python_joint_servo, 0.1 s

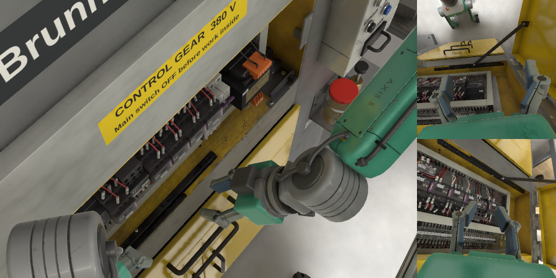R joints 157 -1 66 112 -76 -49 94, 401 83 1193, 65 17 -74, -26 97 0, 36. L joints 152 43 60 98 133 101 -133, 411 300 1278, 0 0 -100, 0 100 0, 116. Torso joints 322. Camera 226 330 1937, 29 -39 -88, -83 -55 -3
right.servo_j([2.736, -0.026, 1.147, 1.950, -1.320, -0.862, 1.633])
right.gripper.move(0.036)
left.servo_j([2.645, 0.758, 1.040, 1.716, 2.323, 1.756, -2.321])
left.gripper.move(0.116)
torso.move(0.322)

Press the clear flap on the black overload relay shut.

right.servo_j([2.737, 0.013, 1.222, 1.965, -1.292, -0.950, 1.627])
right.gripper.move(0.076)
left.servo_j([2.644, 0.759, 1.040, 1.714, 2.322, 1.757, -2.323])
